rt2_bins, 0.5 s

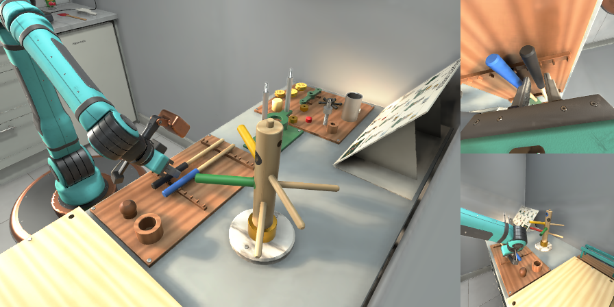R 590 154 33, -7 56 -82, -99 -12 0, 28. Camera 1182 -145 580, -60 52 -61, 67 74 -2

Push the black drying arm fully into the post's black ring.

0 127 128 125 128 130 128 254
